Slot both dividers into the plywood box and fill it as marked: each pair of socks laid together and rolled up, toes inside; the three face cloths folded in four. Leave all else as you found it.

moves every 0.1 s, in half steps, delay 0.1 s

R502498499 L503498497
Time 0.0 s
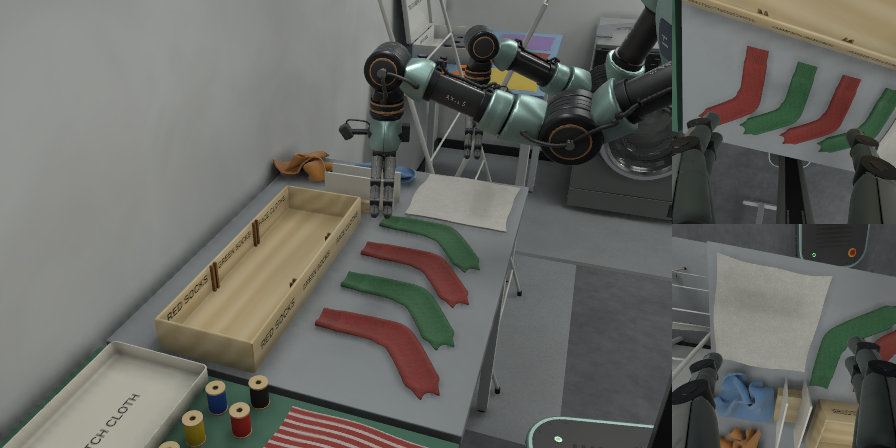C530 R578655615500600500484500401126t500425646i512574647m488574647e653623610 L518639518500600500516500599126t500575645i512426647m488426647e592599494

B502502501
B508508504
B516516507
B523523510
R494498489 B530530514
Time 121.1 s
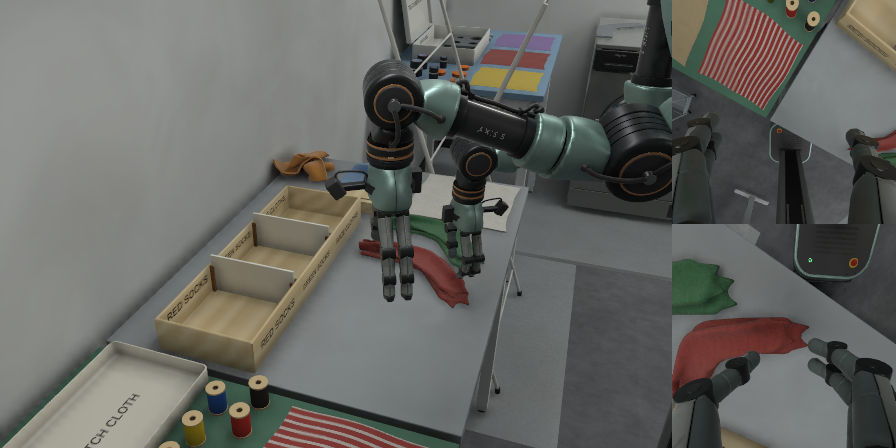C530 R557680521499600505524505403050t500466645i512533647m488533646e636615527 L513624437500600500488500599126t500575645i512426647m488426647e590584435

R504498502 B501500501
R508498504 B502500501
R511498504 B504500502
R512500505500502500500 B505500503
R514500507 B506501504
R518498509500502500500 B507501504
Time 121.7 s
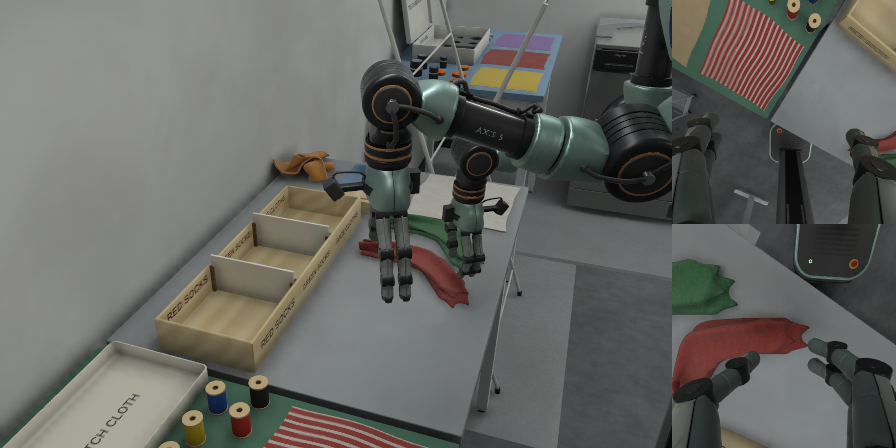C530 R557680521499600505524505403050t500466645i512533647m488533646e636615528 L511624436500600500487500599126t500575645i512426647m488426647e588584433

R522498508 B508501505
R525498511500502500500 B509500506
R527498514 B511500506
R527498514500502500500 B511501506
R530500514500504500500 B512501507
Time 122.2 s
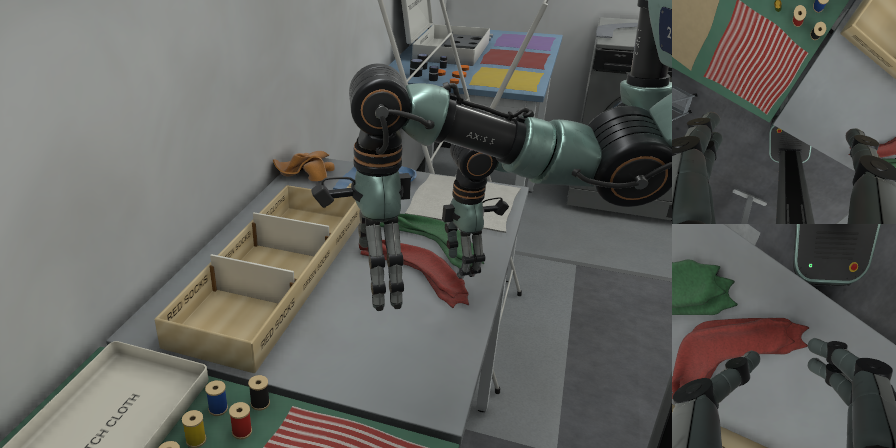C530 R557680521499600505524505403050t500466645i512533647m488533646e636615529 L508624432500600500485500599126t500575645i512426647m488426647e585584432

R533498514500504500500 B513501508
R534498516500504500500 B514501509
R534500516 B514501509
R538500518500504500500 B515501509
R539498519 B516502509
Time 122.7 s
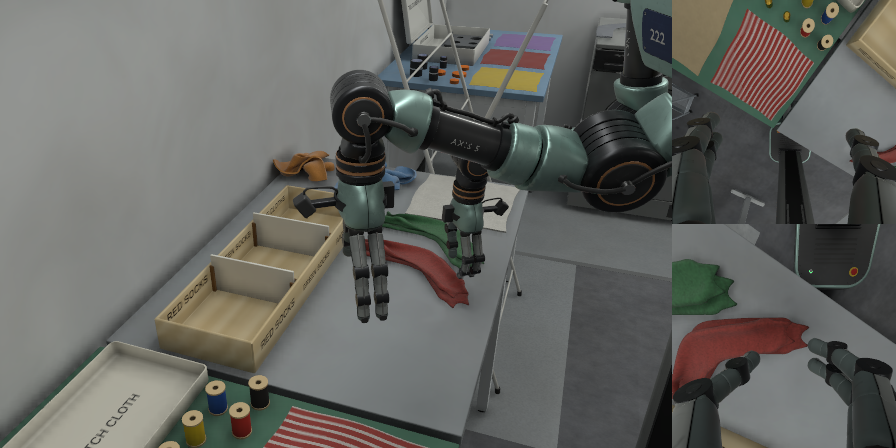C530 R557680521499600505524505403050t500466645i512533647m488533646e636614531 L502624426500600500482500598126t500575645i512426647m488426647e580584428

R537498519500504500500 B516502510
R539498519500504500500 B517501510
R539498519500504500500 B516501510
R541498521500504500500 B516501510
R543500521500504500500 B517501510
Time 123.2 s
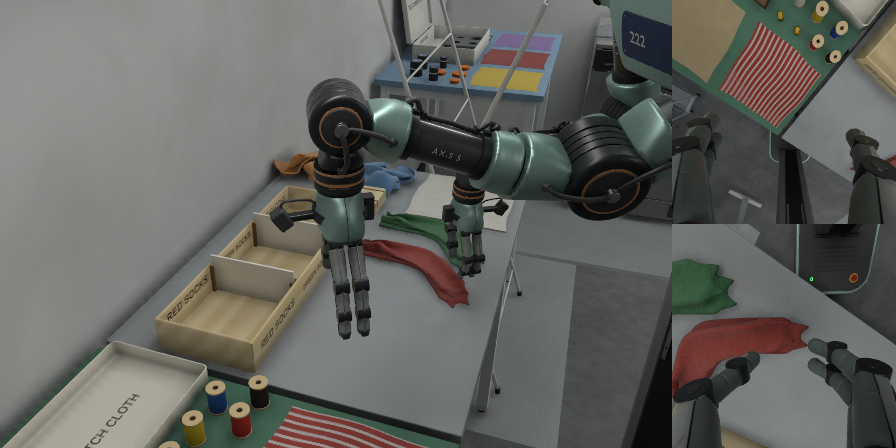C530 R557680520499600505524505403050t500466645i512533647m488533646e635610535 L495624417500600500478500598126t500575645i512426647m488426647e572584422

R542500520500504500500 B517501510
R539498519500504500500 B517502510
R538498518500504500500 B516502510
R539498519500504500500 B517501510
R539498519500504500500 B516501510
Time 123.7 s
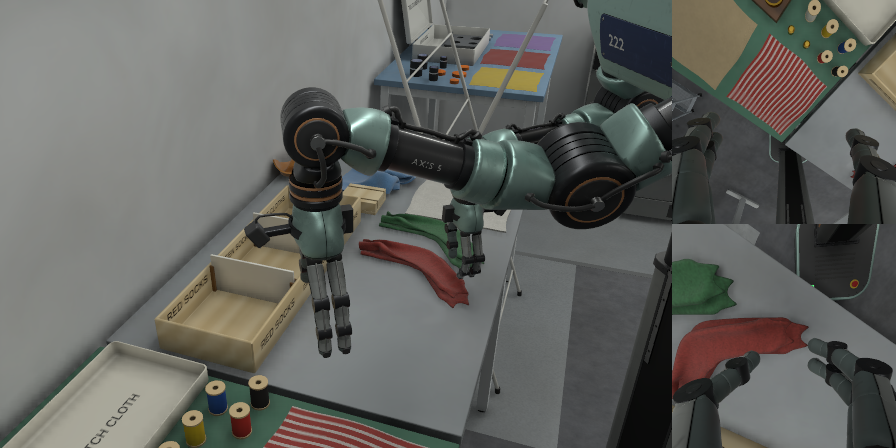C530 R557680520499600505524505403050t500466645i512533647m488533646e632605540 L489624409500600500475500597126t500575645i512426647m488426647e565584416

R537498519 B515501510
R537500519500502500500 B515501509
R537500516500504500500 B515501508
R535498518500504500500 B514501508
R531498516500504500500 B513501508
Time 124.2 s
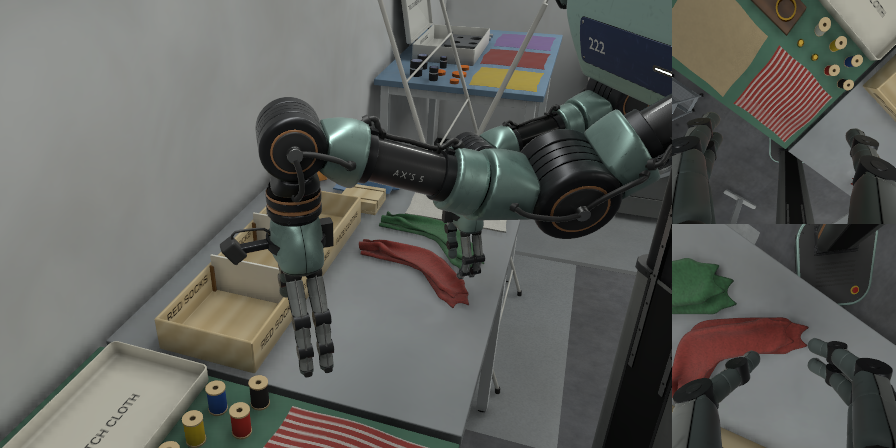C530 R557680520499600505524505403050t500466645i512533647m488533646e630601543 L483624402500600500472500596126t500575645i512426647m488426647e560584412

R530498514 B512501508
R530498514500502500500 B512501507
R529498513 B511501507
R522500511501502502500 B509501506
R520500509 B508501505
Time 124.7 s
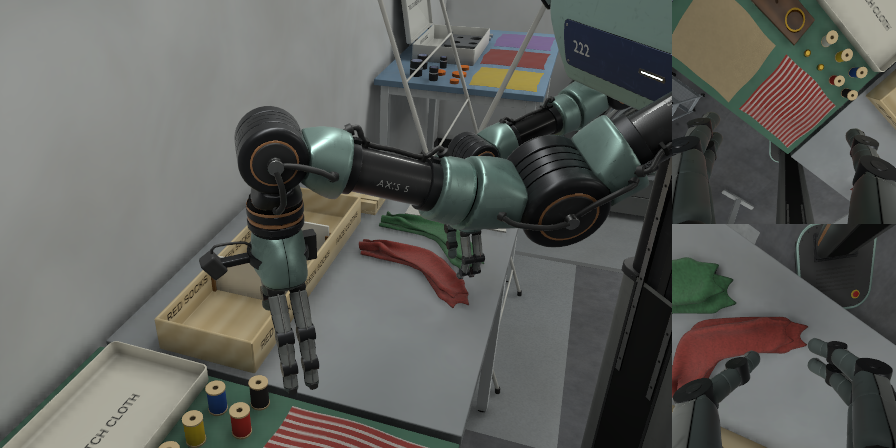C530 R557680520499600505525505403050t500466645i512533647m488533646e626594546 L479624395500600500469500595126t500575645i512426647m488426647e555584407

R519498507500502500500 B507500504
R518498509 B506500504
R514498507500502500500 B505500503
R509498505 B504501502
R507498502 B503500502
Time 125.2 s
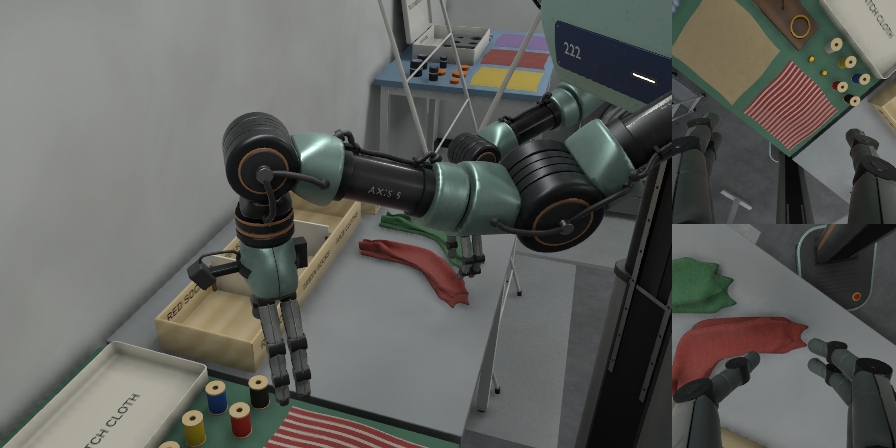C530 R556680520499600505524505403050t500466645i512533647m488533646e624591548 L477624392500600500467500594126t500575645i512426647m488426647e553584406

R506498501
hold
hold
R503504497
R503512495
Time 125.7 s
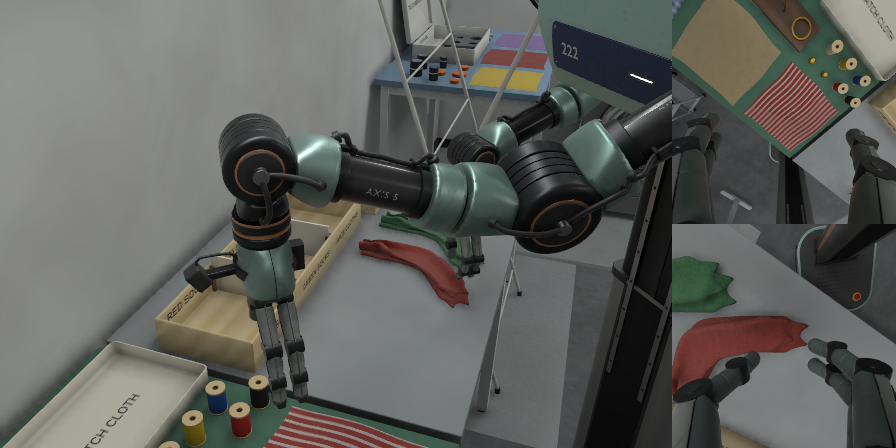C530 R556680520498600505525505403050t500466645i512533647m488533646e624591548 L476624392500600500467500594126t500575645i512426647m488426647e553584405

R502522490
R502528490
R502532490
R504536489500502500500t500501500i500499500m500499500
R504532492
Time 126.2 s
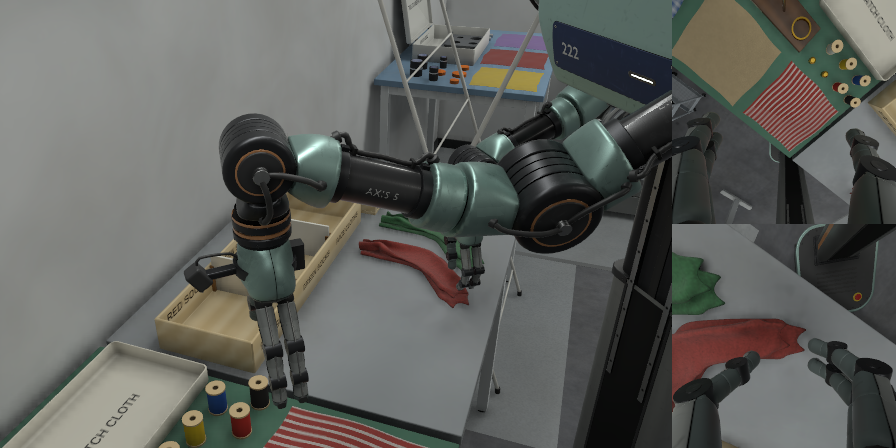C530 R557687518499600505525505403050t500466645i512533647m488533646e624594542 L476624392500600500467500594126t500575645i512426647m488426647e553584405

R503526495
R502520496501500502500
R502518499
R503516500
R503514500
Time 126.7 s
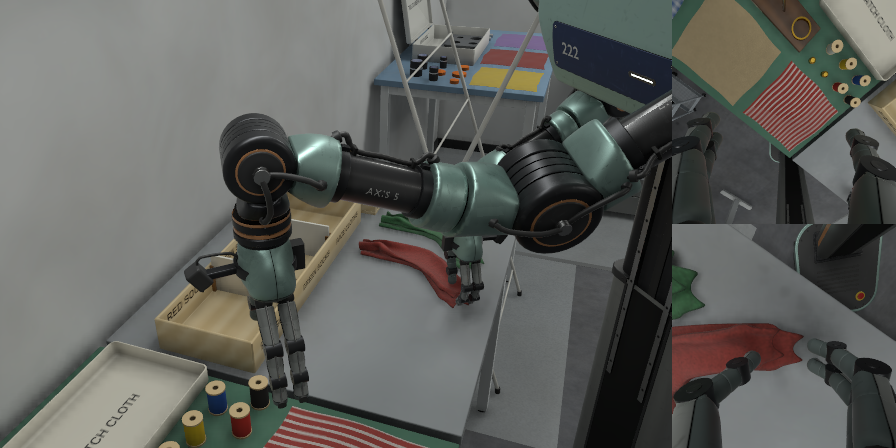C530 R557694517498600506524506403048t500467645i512532647m488532646e623597538 L477624392500600500467500594126t500575645i512426647m488426647e553584405

R503512500
R500510500503500500500
R500508500
R502504499500500500500
hold
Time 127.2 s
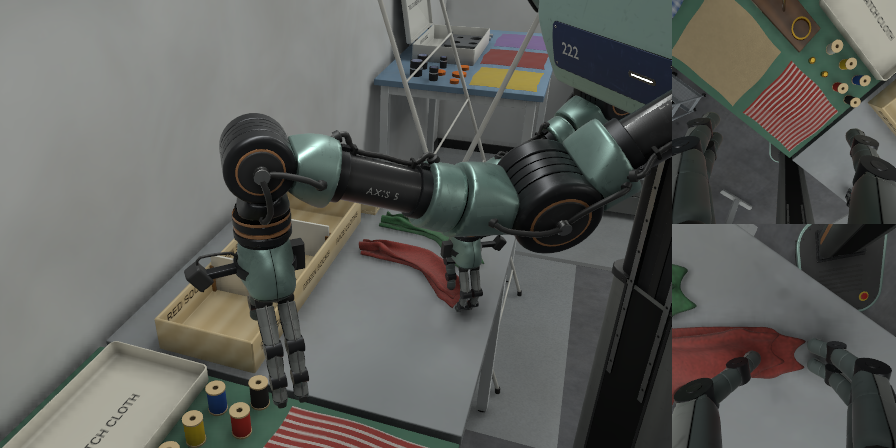C530 R557697517498600507524507403048t500467645i512532646m488532646e622598536 L477624392500600500467500594126t500575645i512426647m488426647e553584405

Ri500501500m500501500
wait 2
Rt500501500i500500501m500500501
R503500503t500503500i500498500m500497500
Rm500498500
R502502506503500500500t500506499i500495499m500495499
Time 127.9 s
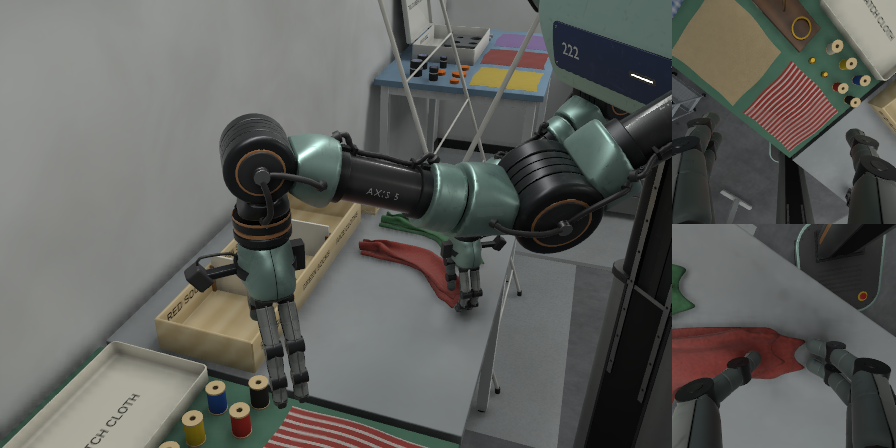C530 R557698517498600506524506403046t500468645i512531646m488531646e622598537 L477624392500600500467500594126t500575645i512426647m488426647e553584405

R501500507t500508498i500493499m500494499
R501500507t500505499i500495500m500496500
R499500506501500502500t500506499i500494500m500495500
R501500504t500503500i500497500
R501500504t500505499i500495499m500495499
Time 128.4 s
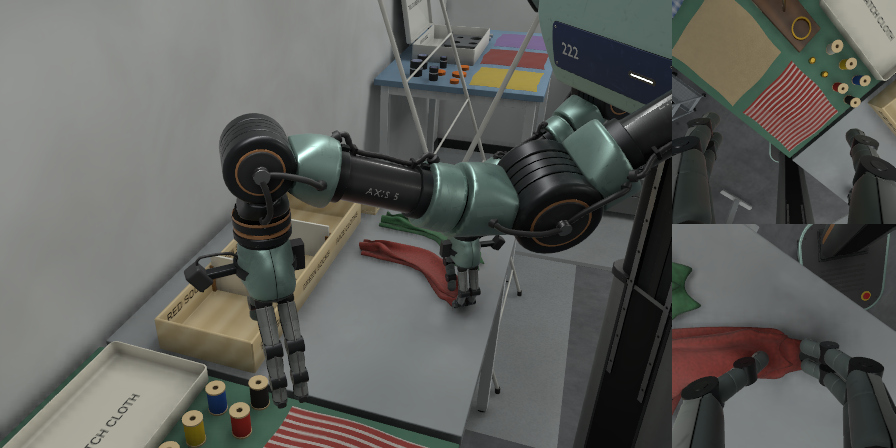C530 R556698519498600507524508403029t500477644i512523646m488524646e621598538 L476624392500600500467500594126t500575645i512426647m488426647e553584405

R503500503t500505499i500495499m500495499
Rt500505499m500495499
Rt500504500i500496500m500496500
Rt500495503i500503502m500504502
Rm500504502
Rt500493502
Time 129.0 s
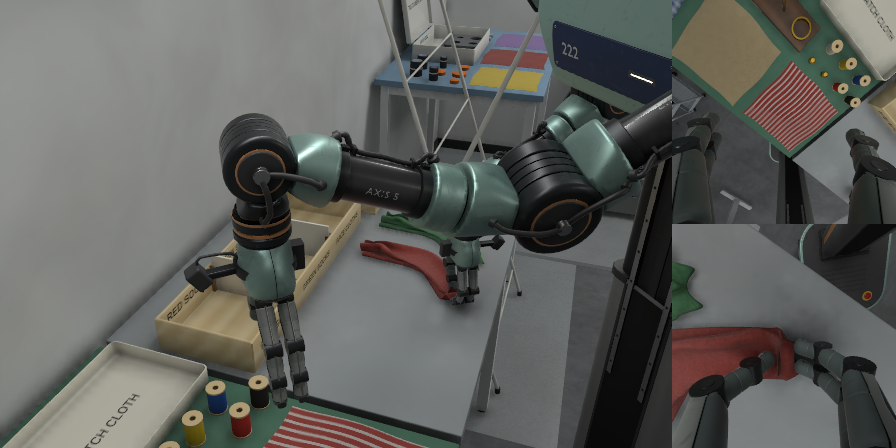C530 R556698519498600508524508403022t500480645i512519646m488520646e621598538 L476624392500600500467500594126t500575645i512426647m488426647e553584405

Rt500495501i500503501
Ri500503501m500502501
Ri500504501
Rm500503501
Ri500504501
hold
Rt500501500i500502500m500501500
R501500502503500500500t500505499i500498500m500498500
Rt500507498i500495499m500495499
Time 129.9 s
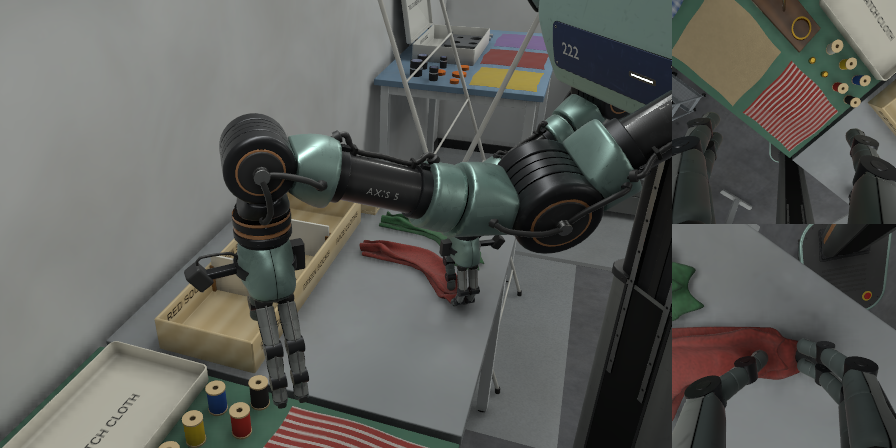C530 R556698519498600508524508403030t500475646i512522646m488522646e621598538 L477624392500600500467500594126t500575645i512426647m488426647e553584405

R501500502t500509497i500493498m500493498
R501500504t500505499i500495499m500496499
R501500504t500505499i500496499m500496499
R501500504t500499502i500500502m500500502
R501498504501500502500t500501502i500499502m500498502
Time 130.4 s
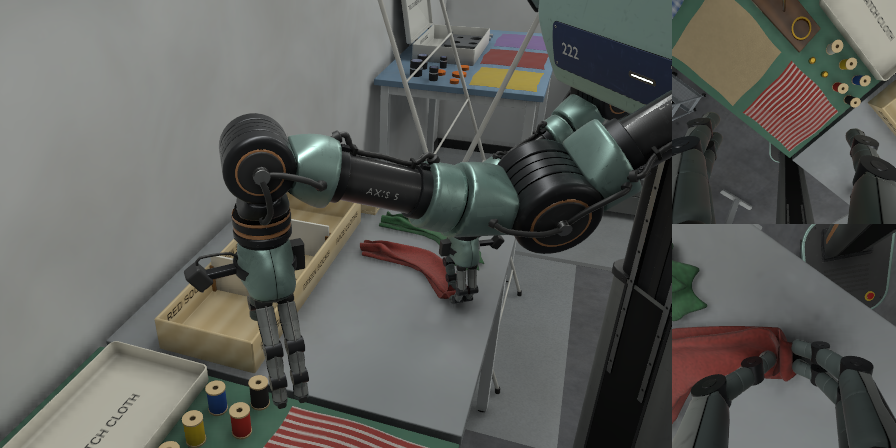C530 R556698520498600509524509403015t500484644i512515645m488516645e621598539 L476624392500600500467500594126t500575645i512426647m488426647e553584405

R501498504i500498501m500498501
R501500504t500503501i500495500m500495500
R501500504502500499500t500504500i500495500m500495500
R501500504t500505500i500495500m500495500
Rt500505500i500495500m500495500
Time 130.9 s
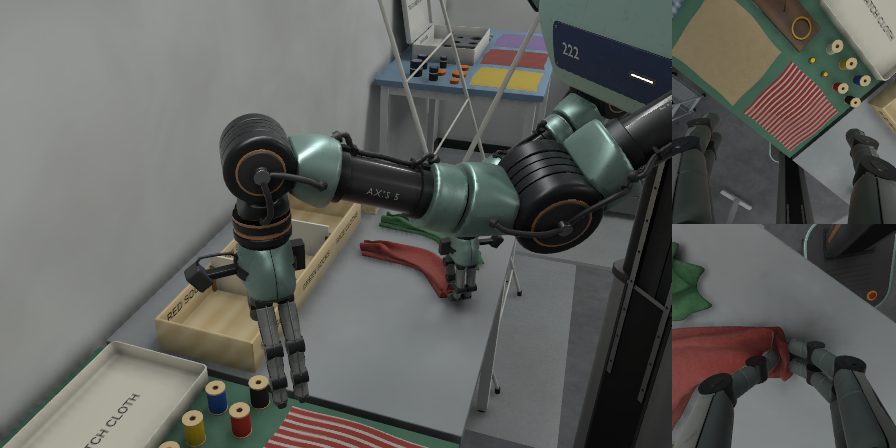C530 R556698521498599510524510403008t500487645i512512647m488512647e621598539 L477624392500600500467500594126t500575645i512426647m488426647e553584405

Rt500505500i500495500m500495500
Rt500505500i500495500m500494500
Rt500501500i500494500m500494500
Ri500493499m500493499
Rt500503499i500497499m500496499
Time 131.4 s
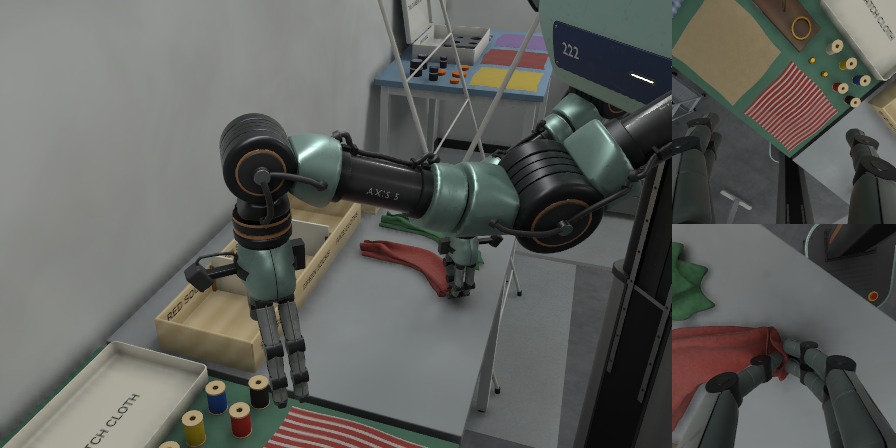C530 R556697521498599510524510403000t500489646i512506648m488505648e621598539 L477624392500600500467500594126t500575645i512426647m488426647e553584405

Rt500507497i500495497m500495497
Rt500511496i500493496m500492496
Rt500512495i500492496m500491496
Rm500491496
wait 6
R501498502494500499500
R501496504489500499500
R499492506482500497500
